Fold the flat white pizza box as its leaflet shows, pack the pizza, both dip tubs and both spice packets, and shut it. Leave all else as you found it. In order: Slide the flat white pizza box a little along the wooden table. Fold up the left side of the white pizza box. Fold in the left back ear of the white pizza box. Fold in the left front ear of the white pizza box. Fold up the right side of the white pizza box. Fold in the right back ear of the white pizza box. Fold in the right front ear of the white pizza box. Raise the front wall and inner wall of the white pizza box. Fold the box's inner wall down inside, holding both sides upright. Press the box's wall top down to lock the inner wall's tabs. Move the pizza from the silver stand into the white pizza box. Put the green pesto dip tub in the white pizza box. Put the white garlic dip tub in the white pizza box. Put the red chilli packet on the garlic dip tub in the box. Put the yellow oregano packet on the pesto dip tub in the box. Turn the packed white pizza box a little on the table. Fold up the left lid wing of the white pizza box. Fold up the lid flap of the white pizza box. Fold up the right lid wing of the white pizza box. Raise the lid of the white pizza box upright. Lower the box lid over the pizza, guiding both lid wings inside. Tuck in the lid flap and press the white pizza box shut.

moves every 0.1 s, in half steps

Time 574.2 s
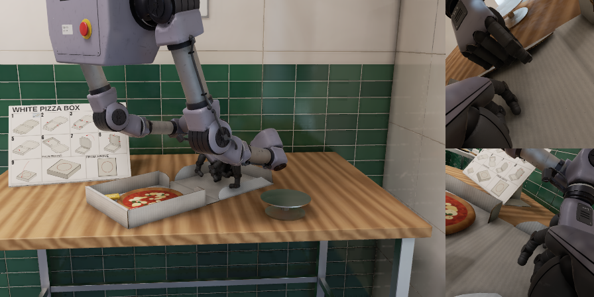C514 R500617604469595495429480568032t514514611i524579612m505544574r489540566l473538560e490560530 L487623633492600506417490555035t516487611i524418611m505457574r489460566l473462560e407560602

Li500495506
R495498496
R505482482t501503500 Li500495505
R516470467497500500500 L479528495
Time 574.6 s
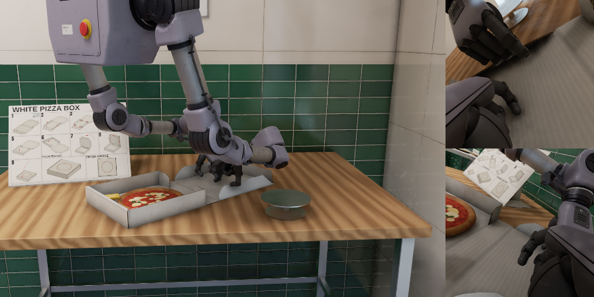C514 R501616603469595495429480568031t515515611i524579612m505544574r489540566l473538560e491560529 L487622633492600505417490555035t516487611i524418612m505457574r489460566l473462560e407560602

R528468456491500494500t501501500 L481524497i500496505
R527470459489500491500 L483512497i500497505
R516466474491500491500t500499500 L487490499
R504466488494500495500t500497500 L493472500i500499503
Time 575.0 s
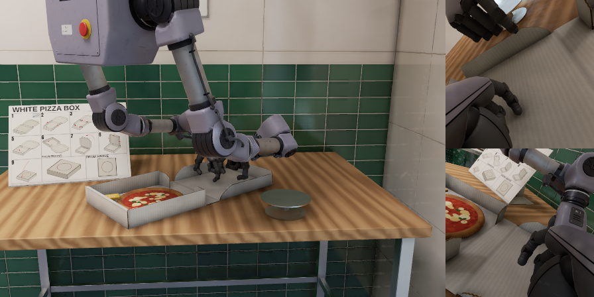C514 R507607595475596489428489569031t516516611i524579612m505544574r489540566l473538560e494560523 L485620633489599507417488555036t516487611i524415617m505457574r489460566l473462560e407560602

R498478497497500500500 L501464502i500502500
R502490503501500502500 L503460500i500505496
R507492507506500501500 L491452494500502500500
R516494513509502499500t500502497i500498497 L475450486496504498500t500497498i500502498
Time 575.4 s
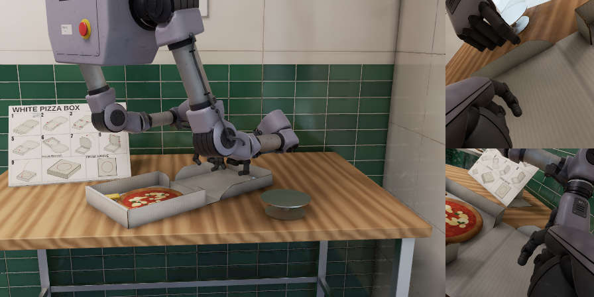C514 R508604596475596491429488569033t516514611i524579612m505544574r489540566l473538560e494559522 L484610633490599507418487556034t516487611i524420613m505457574r489460566l473462560e407560600

R533498523511504495500t500505497i500495497 L457458474495506496500t500494497i500504496
R548500534515504490500 L440470464493510493500i500505497
R559504539517504486500t500504500i500496500 L426482454491512491500i500505497
R564508546519506482500t500505500i500495500 L416490449490514490500t500497500i500501500
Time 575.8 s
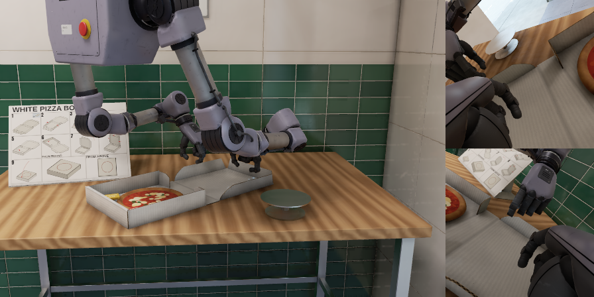C514 R520604604483598503430486570025t516519609i523574610m505544574r489540566l473538560e500557526 L470604624496600503422495562025t516481608i523425610m505457574r489460566l473462560e396562593

R567508546519506482500t500505499i500496499 L414494448490514490500t500500501i500501500
R568508548521506481500t500499500i500499500 L412494447489514491500
R568508548521506481500t500501500i500499500 L412494447489514491500
R565510545519508482500t500504499i499495499m500500499r500500499l500500499 L416494449489514491500
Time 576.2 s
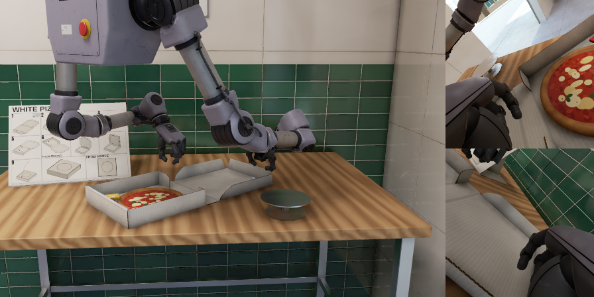C514 R535606615496598518431485571021t516522608i523571609m505544574r489540566l473538560e506554531 L452602612504600496429506570025t516481609i523425610m505457574r489460566l473462560e376562587

R561508542519506482500t500499500i500500501m500499500r500499500l500500499 L420494451489512491500
R552508537516506484500t500499500i500501500m500500501r500500501l500500501 L433496459491510491500
R538506527512504489500t500499501i500502501m500500501r500500501l500500501 L452498470494508495500
R524504517507502493500 L470500482495506496500
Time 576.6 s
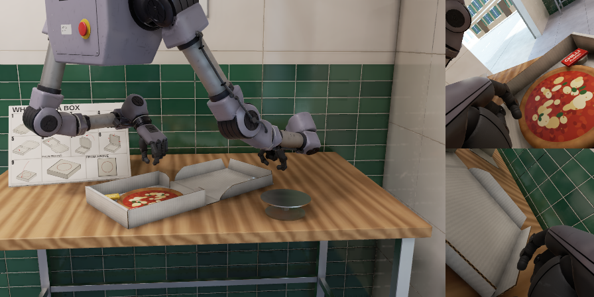C514 R545607622505596528432483571020t516522609i523570610m505543574r489540566l473538560e510551536 L439601604509599490434513574025t516481609i523425610m505457574r489460566l473462560e360559583

L487500492
hold
R500500500
hold
B498500500
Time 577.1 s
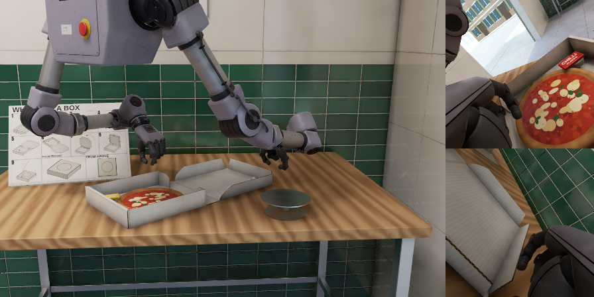C514 R546607623507596528432484571019t516523609i523570610m505543574r489540566l473538560e511550537 L438601604509599489435514574025t516481609i523425610m505457574r489460566l473462560e358558583

B488501500
B473503499
B459504499
B451504499
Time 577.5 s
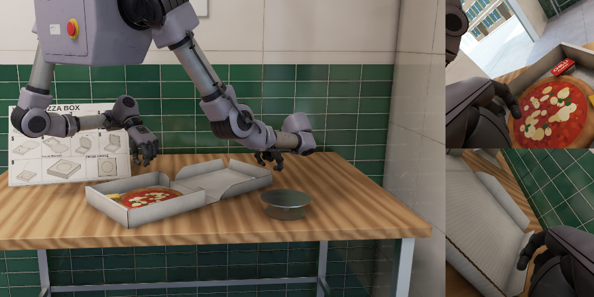C514 R541607618507596528432484572019t516523609i523570610m505543574r489540566l473538560e503550530 L433601599509599489435514575025t516481609i523425610m505457574r489460566l473462560e351558576

R499502498 B450504499
B456504499
B467503499
R503498505502500499500 B482501499
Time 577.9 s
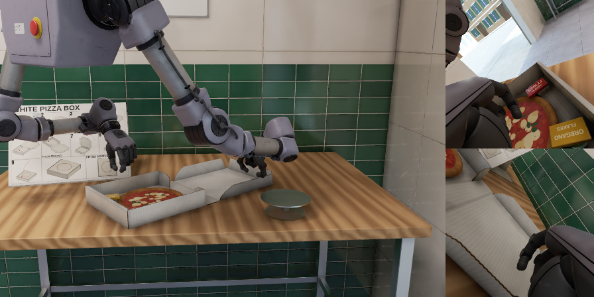C514 R524608601507596528432484572019t516523609i523570610m505543574r489540566l473538560e489550516 L416601583509599489435514575025t516481609i523425610m505457574r489460566l473462560e337558563

hold
hold
hold
hold
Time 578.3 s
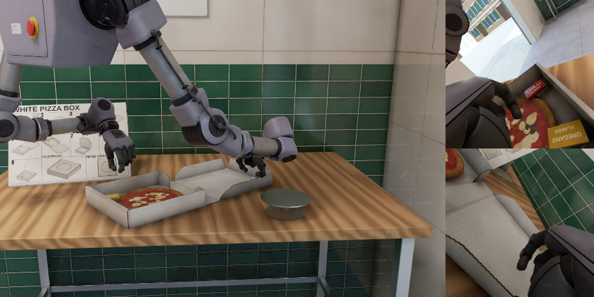C514 R525607601507596529432484572019t516523609i523570610m505543574r489540566l473538560e488550515 L417601582509599490435514575025t516481609i523425610m505457574r489460566l473462560e336558562

hold
hold
R501502502 L501502502
R501514504 L501518504
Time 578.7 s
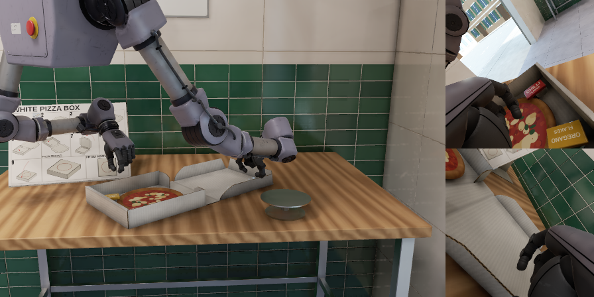C514 R524608601507596528432484572019t516523609i523570610m505543574r489540566l473538560e488550515 L416601582509599489435514575025t516481609i523425610m505457574r489460566l473462560e336558562

R500528507 L500536507
R500536510501500502500 L501542509
R499536508 L502540506
R499530506 L500530503
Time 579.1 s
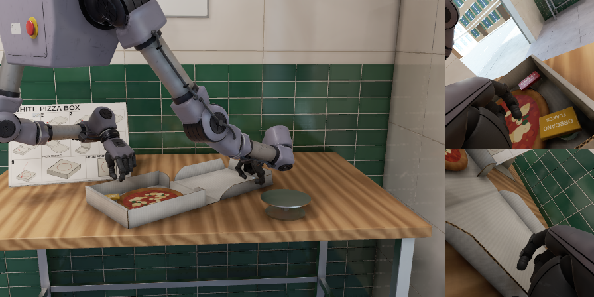C514 R524614602506596529432483572019t516523609i523570610m505543574r489540566l473538560e489549519 L417608584509599489435514575025t516481609i523425610m505457574r489460566l473462560e337558562

R500522503 L500520500
R498512501 L500512500
Lt499501501
hold
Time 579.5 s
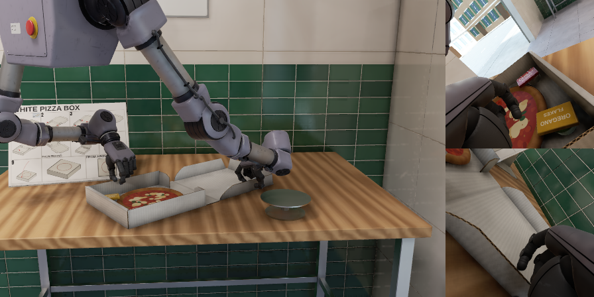C514 R524618603506595529432483572019t516523609i523570610m505543574r489540566l473538560e489548521 L417611584509599490435513575024t516481607i523425610m505457574r489460566l473462560e338558562

Rt500504500i500496500
Rt500505500i500495500 L499510498
Ri500495500 Lt498502502
Ri500495500
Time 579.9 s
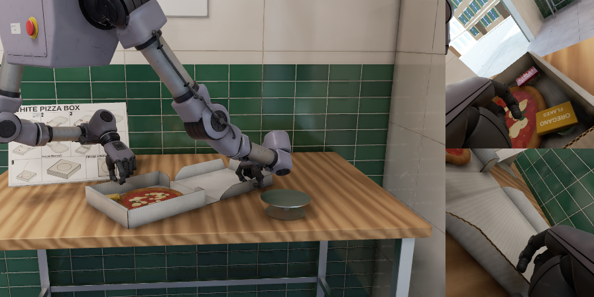C514 R524618603507595529432483572013t516527609i523566610m505543574r489540566l473538560e489548521 L417611584509599490435513575024t516481607i523425610m505457574r489460566l473462560e338558562

Ri500495500
Rt500501500i500495500 Lt498502503
Rt500503500i500495500
Rt500504500i500495500 Lt498503503
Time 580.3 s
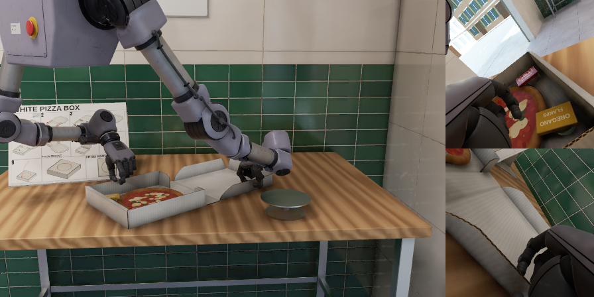C514 R524618603507596529432483572008t516528609i522560610m505543574r489540566l473538560e489548521 L416611584509599491435513575024t516481608i523425610m505457574r489460566l473462560e338558562

Rt500504500i500495500
Rt500504500i500494500
Rt500504499i500494499
Rt500504499 Lt498504503
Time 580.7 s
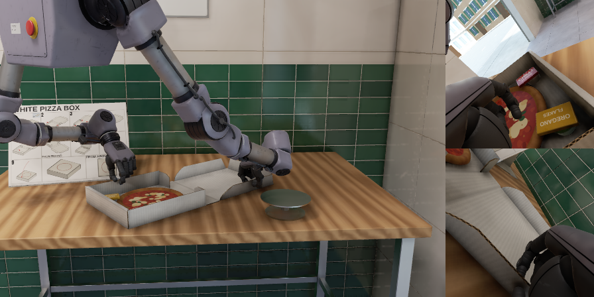C514 R524618603506596529432483572000t516534609i521553610m505543574r489540566l473538560e489548521 L416611584509599491435513575025t516481608i523425610m505457574r489460566l473462560e338558562

Rt500504500i500500499
Rt500500499i500499500
Rt500503498i499495497m500500499r500500499l500500499
Rt501506496i500491495m500500497r500500497l500500497
Rt501509496i499490494 Lt498504502
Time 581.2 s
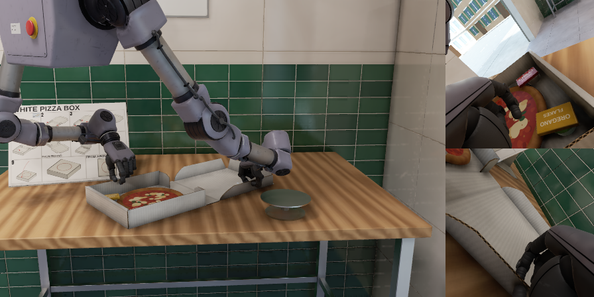C514 R524618603506595529432483572000t516535608i521551609m505543572r489540564l473538558e489548521 L416611584509599491435513575025t516481609i523425610m505457574r489460566l473462560e338558562

Rm500500497r500500497l500500497
Rt501510496i499490494m500500497r500500497l500500498 Lt498505502
Rm500500497r500500497l500500498
Rm500500497r500500497l500500498
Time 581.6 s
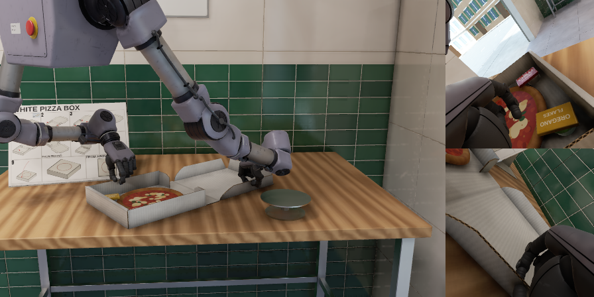C514 R524618603506595529433483572000t516536608i521551610m505544569r489540561l473538555e489548521 L416611584509599491435513575025t515481609i523425610m505457574r489460566l473462560e338558562

Rm500500497r500501497l500500498
hold
R500496497502500496500i499489493m500500497r500501497l500501498
R498488494504500492500
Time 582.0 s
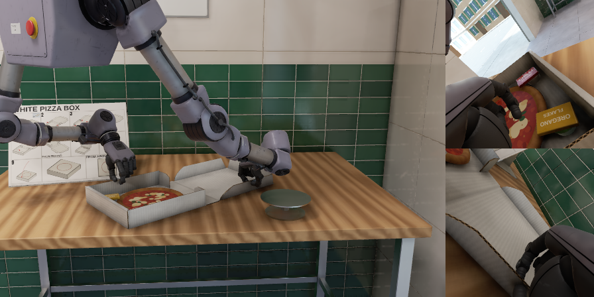C514 R524617603508595530433483572000t516536608i521551610m505544565r488541557l473538553e489549520 L416611584509599491435513575025t516481609i523425610m505457574r489460566l473462560e338558562

R493472490511498485500 Lt498505502
R485456486520498479500m500501498r500501499l500501499 Lt498506501
R482446481523500474500
R478442479525500470500
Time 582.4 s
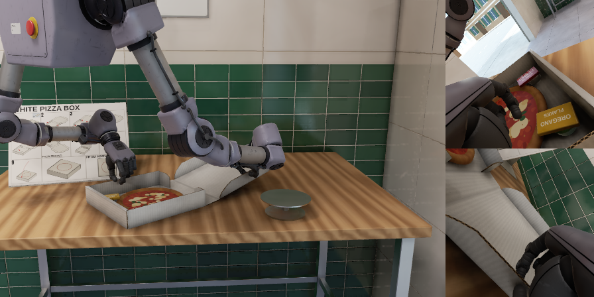C514 R521607600524587543430485570000t516536608i521551610m505545563r488542556l472539552e481555508 L417611584509599490435513575027t515483608i523425610m505457574r489460566l473462560e338558562

R474442477527500469500
R469442473528498471500 Lt498504502
R465444471527498469500 Lt498503502
R463448468527500469500
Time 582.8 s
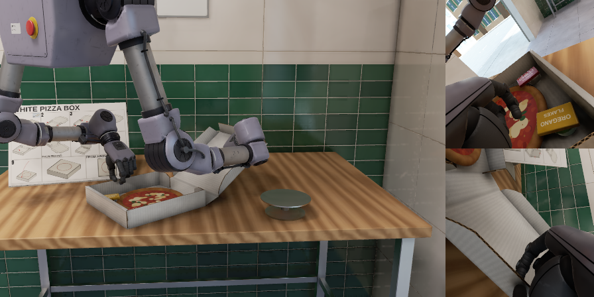C514 R516595596540571557427488567000t515536608i521551610m505545563r488542556l472539551e469560492 L417611584509599490435513575027t515483608i523425610m505457574r489460566l473462560e338558562

R460452464528500471500
R459458463525498470500
R455462461527498469500 Lt498503502
R452466460527500469500
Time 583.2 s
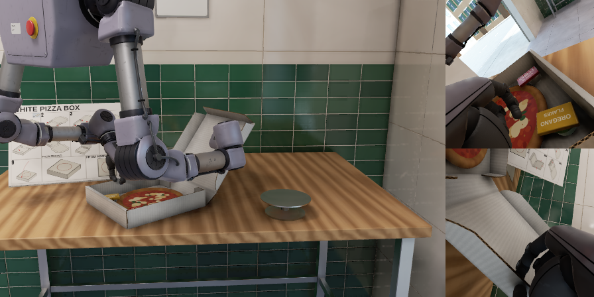C514 R507583588555544571424492564000t515536608i521551610m505545563r488542556l472539551e456560477 L417611584509599491435513575026t515482608i523425610m505457574r489460566l473462560e338558562

R451472458527500469500
R449478455527500469500 Lt498502502
R448482453527500469500
R447490452525500470500
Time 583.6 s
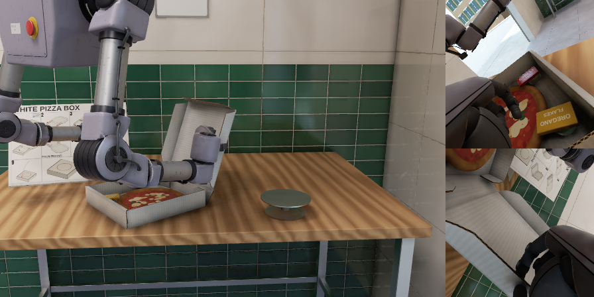C514 R497578580561519577422496563000t515536608i521550610m505545563r488542556l472539551e437558469 L417611584509599491435513575026t515482608i523425610m505457574r489460566l473462560e338558562

R447496452525500470500
R447500452525502470500
R455504461520502473500
R469506470515502482500
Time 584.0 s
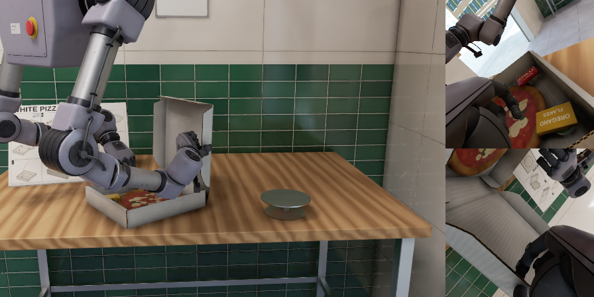C514 R485575570562490577422501563000t515536608i521551610m505545563r488542556l472539551e421553465 L416611584509599491435513575026t515482608i523425610m505457574r489460566l473462560e338558562

R483506483508502490500
Lt499502503
hold
hold
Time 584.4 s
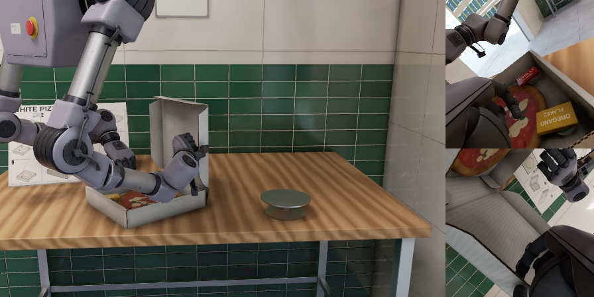C514 R484576568562486577423502563000t515536608i521550610m505545563r488542556l472539551e419552465 L417611584509599491435513575025t516482609i523425610m505457574r489460566l473462560e338558562

L500494500
L501476504497498500500t498504502i500499500
L502450520497492500500t500507502i501495502
L501432540499488498500t501507505i501492507
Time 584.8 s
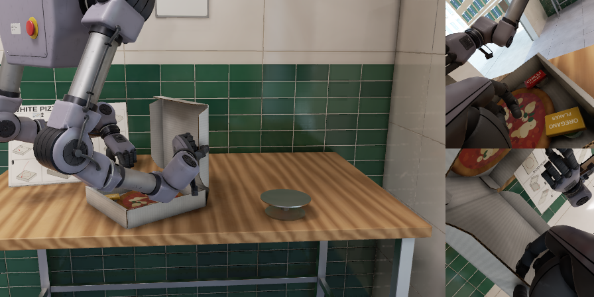C514 R484576568562486577423502563000t515536608i521551610m505545563r488542556l472539551e419552465 L417605586509599490433513573030t514485611i524424611m505457574r489460566l473462560e336558565

L502428559500482500500t501508509i501490511
R500504500500500500500 L504432568501476502500t500509511i500493512
Rt502508496i499489491r500501500l500501499 L505434570500476503500t500506508
L506432574501476502500i500497504
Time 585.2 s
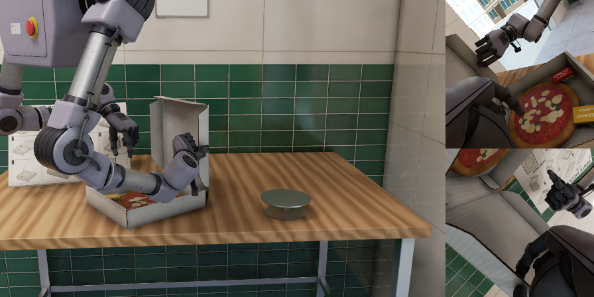C514 R484575568562486577422502563000t515536608i521550610m505545563r488543556l472540551e419552465 L418588602509599492421512559047t515497624i524413625m505457574r489460566l473462560e331556581

L506434574501476502500
L505436570501476502500
L504438568501476502500
L505440567501476502500
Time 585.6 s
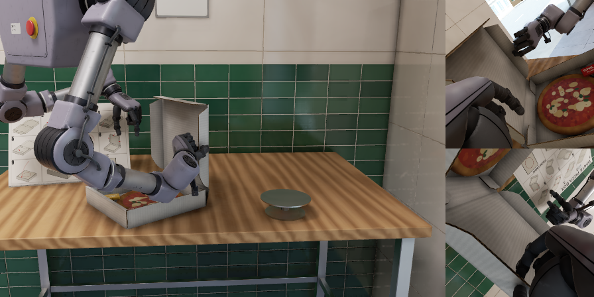C514 R484575568562486577422502563000t515536608i521550610m505545563r488543556l472540551e419552465 L419573618509599494411510544048t515497624i524410626m505457574r489460566l473462560e327550599

L505452553501482502500
L502470535501488502500
L501486516
hold
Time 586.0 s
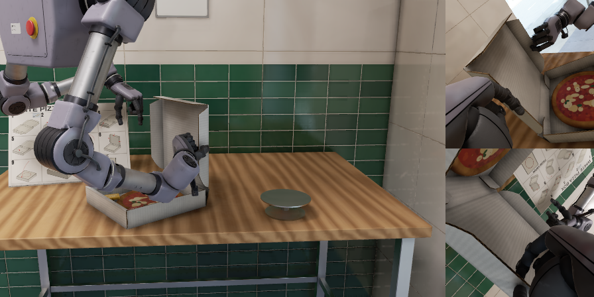C514 R484575568562486577422502563000t515536608i521550610m505545563r488543556l472540551e419552465 L419567625508600495408509537048t515497624i524410626m505457574r489460566l473462560e326545608

L499500498
hold
L501500502
L513492508
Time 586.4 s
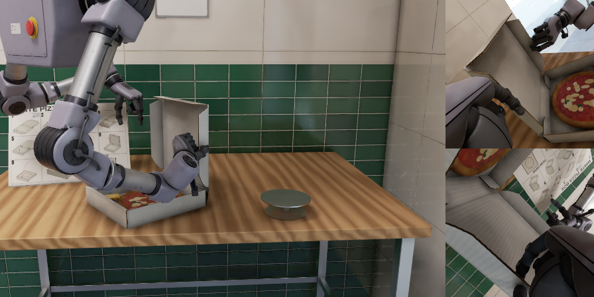C514 R484575568562486577422502563000t515536608i521550610m505545563r488543556l472540551e419552465 L419567625508600496408509537048t515497624i524410626m505457574r489460566l473462560e326545608

L527480518
L546468531501500502500
L566462539
L581464531501500502500
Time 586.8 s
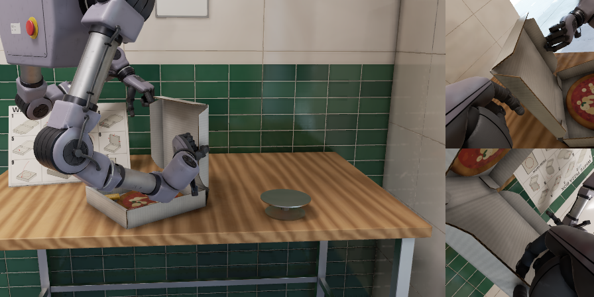C514 R484575568562486577423502563000t515536608i521550610m505545563r488543556l472540551e419552465 L431560632508600496408509537048t515497624i524410626m505457574r489460566l473462560e342550612

L585470514
L576476483
L562480456
L537486445
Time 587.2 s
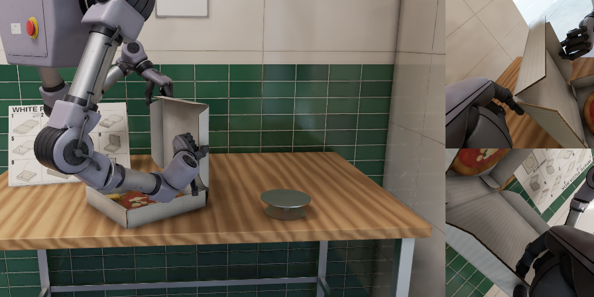C514 R484575568562486577423502563000t515536608i521550610m505545563r488543556l472540551e419552465 L447555627507600496408508537048t515497624i524410626m505457574r489460566l473462560e366554609

L517492447
R499504498 L503496459
L498500472
hold
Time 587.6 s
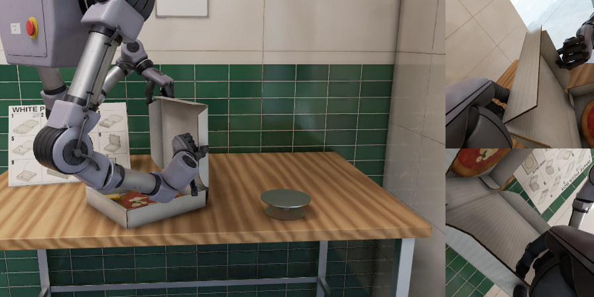C514 R484576568562486577422502563000t515536608i521550610m505545563r488543556l472540551e419552465 L447554619507600496407508537048t515497624i524410626m505457574r489460566l473462560e370557602

hold
L499500498
L499500498
Rt502507498i499492494
Rt501502499i500497498
Rt500499500i500501500
hold
Rt500499500i500501500
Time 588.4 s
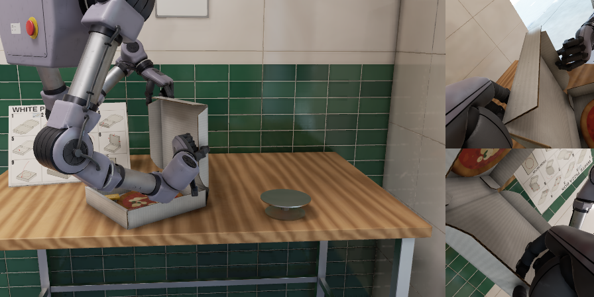C514 R484576568562486577422502563000t515535608i521551610m505545563r488543556l472540551e419552465 L447554619507600496408508537048t515497624i524410626m505457574r489460566l473462560e370557601

Rt500499500i500501500
Rt500497500i500503500
Rt500493500i501509500m500499503r500499503l500499502
Rt500490502i501513500m500499507r500499505l500499504
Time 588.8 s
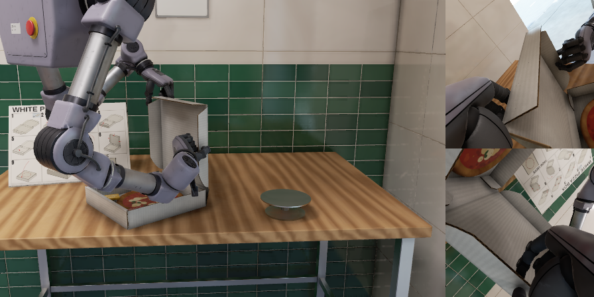C514 R484576568562486577423502563003t515531608i522555610m505544564r488543557l472540551e419552465 L447554619507600496408508537048t515497624i524410626m505457574r489460566l473462560e370557601

Rt500489501i501513500m500498507r500499505l500499505
Rt500492500i501510500m500500506r500499505l500499505
Rt500496499m500500505r500499504l500499504
Rt500500499r500498504l500499503
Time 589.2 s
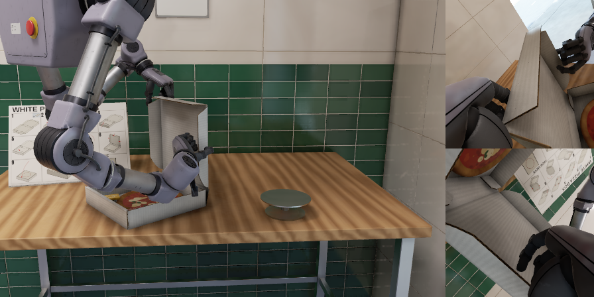C514 R484576568562486577423502563020t515521609i523569610m505543572r489541563l473538557e419552465 L447554619507600496408508537048t515497624i524410626m505457574r489460566l473462560e370557601

Rl500499502
R499500498t500499500i500503500
R489500488t500497500i500504500r500500501
R477500474498500501500t500499500i500502500
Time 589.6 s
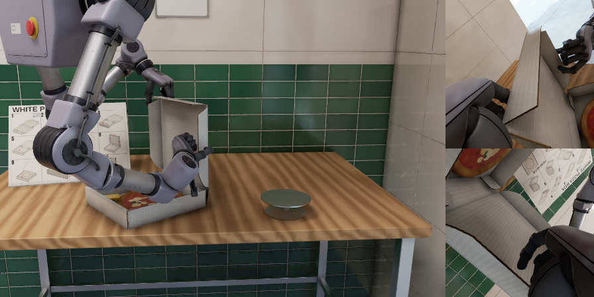C514 R483576567562486577423502563022t515520608i523572610m505543574r489540566l473537559e418551464 L447554619507600496408508537048t515497624i524410626m505457574r489460566l473462560e370557601

R473504458496502505500t500497500i500504500 Lm500499500
R477510446492504513500t500494503i500506503
R499516440487508526500t500491507i501509507
R528520442480512538500t500489511i501510511
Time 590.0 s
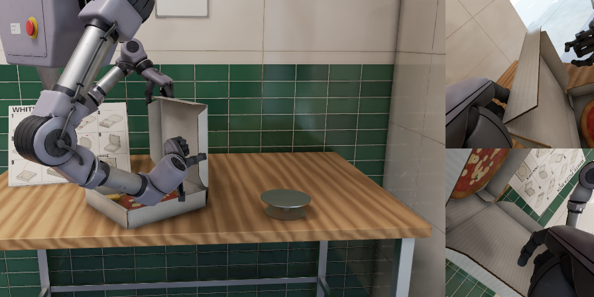C514 R480579556566498575425498566032t515514612i524579613m505543574r489540566l473537559e414545455 L447554619507600496408508537048t515497624i524410626m505456574r489460566l473462560e370557601

R544522452477514543500t500489513i500508512
R551522464475514544500 Lm500501500
R553518495475514544500i500503504
R558514523475514544500
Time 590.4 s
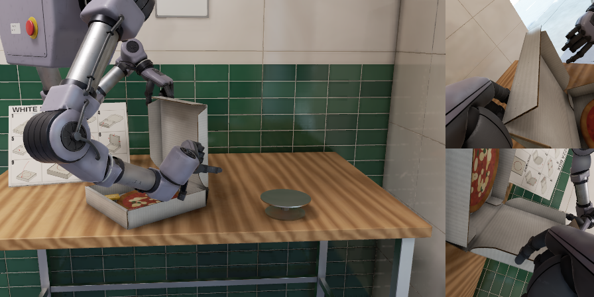C514 R489584548568530567433488573047t515503624i524588625m505543574r489540566l473537559e427542444 L447554619507600496408508537048t515497624i524410626m505456574r489460566l473462560e370557601

R555510537477512540500
R551508538480510538500
R547506536481510535500
R541500535481510535500
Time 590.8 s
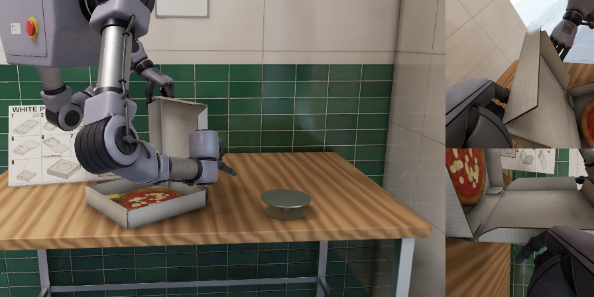C514 R501588557559562552445483582048t515503625i524590626m505543574r489540566l473537559e450546445 L447554619507600496408508537048t515497624i524410626m505457574r489460566l473462560e370557601

R537496532480510538500
R525482529479510539500
R511456526477512543500
R502436523475512544500
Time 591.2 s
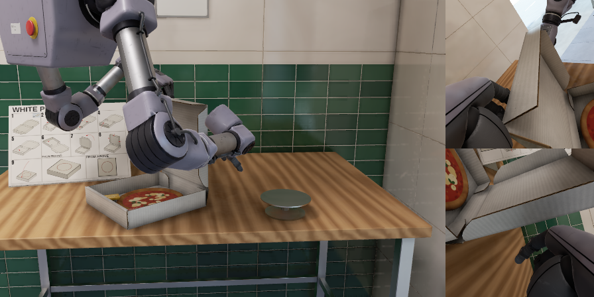C514 R506584563542583537457482589048t515503625i524590626m505543574r489540566l473537559e471545450 L447554619507600496408508537048t515497624i524410626m505457574r489460566l473462560e370557601

R493426522474514547500
R488420521474514547500
R486420522474514547500
R478422525477512543500
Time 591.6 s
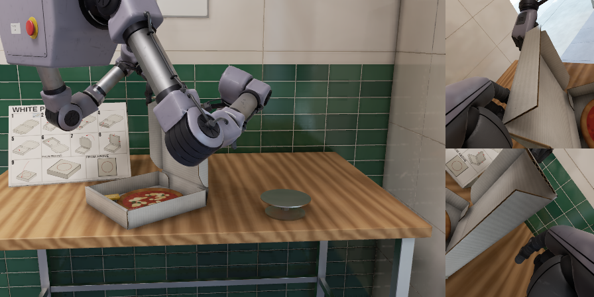C514 R504567566513598516472488595048t515503625i524590626m505543574r489540566l473537559e487545463 L447555619507600496408508537048t515497624i524410626m505457574r489460566l473462560e370557601

R460432530483508531500
R442444533489504520500 Lm500500501
R435462529
R442480519500500503500
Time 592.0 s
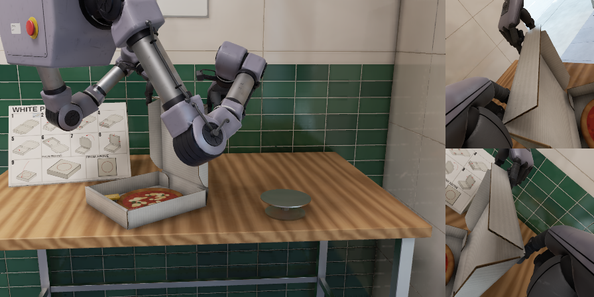C514 R492555573498600508478492597048t515503625i524590626m505543574r489540566l473537559e486552481 L447554619507600496408508537048t515497624i524410626m505457575r489460566l473462560e370557601

R459492507
R476498500 Lm500499500
hold
Lm500500499
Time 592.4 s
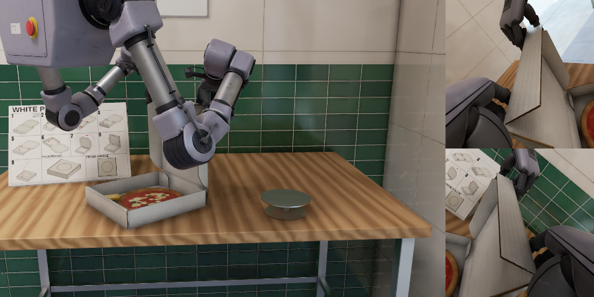C514 R486554573498600508478492597048t515503625i524590626m505543574r489540566l473537559e481555485 L447554619507600496408508537048t515497624i524410626m505456575r489460566l473462560e370557601

hold
Rm500501501
R497500502 L502500496
R489500508 L506500488
